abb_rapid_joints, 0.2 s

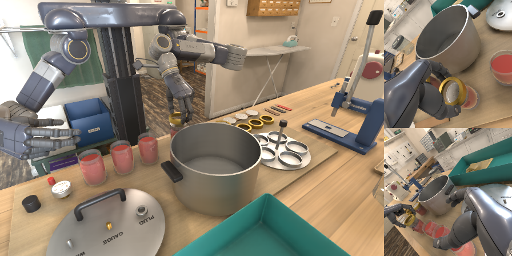R joints 72 52 -48 76 114 -94 9, 455 -297 204, -25 91 -34, 96 26 0, 80, tips 15 -1 125, 24 94 125, 7 94 125, -10 40 66, -22 39 59. L joints 19 82 -83 117 48 -106 94, 416 31 132, 0 0 -100, -99 -10 0, 58, tips 16 -10 125, 24 -83 125, 6 -83 125, -10 -42 56, -22 -42 51. Torso joints 589. Base. Camera 966 -279 450, -72 48 -50, 55 83 0
T_ROB_R: MoveAbsJ [72.0,52.1,-47.6,76.4,113.6,-93.8,9.4], vmax, fine, tool0;
T_ROB_R: g_MoveTo 79.7;
T_ROB_R: Set_thumb [14.9,-0.7,124.6];
T_ROB_R: Set_index [24.1,94.2,125.4];
T_ROB_R: Set_middle [6.6,93.8,125.4];
T_ROB_R: Set_ring [-9.8,40.2,65.9];
T_ROB_R: Set_little [-21.6,39.1,59.2];
T_ROB_L: MoveAbsJ [19.1,82.3,-82.9,117.0,48.4,-105.6,94.4], vmax, fine, tool0;
T_ROB_L: g_MoveTo 57.7;
T_ROB_L: Set_thumb [15.7,-10.0,124.6];
T_ROB_L: Set_index [24.1,-82.9,125.3];
T_ROB_L: Set_middle [6.2,-82.6,125.4];
T_ROB_L: Set_ring [-9.7,-42.1,56.1];
T_ROB_L: Set_little [-21.7,-41.6,51.4];
Set_torso [589.3];
Set_base [0.0,0.0,0.0];

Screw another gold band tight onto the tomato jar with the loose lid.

T_ROB_R: MoveAbsJ [72.0,52.0,-47.6,76.4,113.5,-93.8,9.3], vmax, fine, tool0;
T_ROB_R: g_MoveTo 79.8;
T_ROB_R: Set_thumb [15.0,-0.7,124.6];
T_ROB_R: Set_index [24.1,94.3,125.4];
T_ROB_R: Set_middle [6.6,94.0,125.4];
T_ROB_R: Set_ring [-9.8,40.2,66.0];
T_ROB_R: Set_little [-21.4,38.8,59.1];
T_ROB_L: MoveAbsJ [18.6,83.2,-85.3,118.3,46.6,-105.3,96.9], vmax, fine, tool0;
T_ROB_L: g_MoveTo 43.0;
T_ROB_L: Set_thumb [17.0,-31.6,121.8];
T_ROB_L: Set_index [22.9,-72.4,124.6];
T_ROB_L: Set_middle [6.2,-70.2,123.3];
T_ROB_L: Set_ring [-9.8,-42.3,55.8];
T_ROB_L: Set_little [-21.4,-41.6,51.4];
Set_torso [590.5];
Set_base [-0.1,-0.1,0.0];
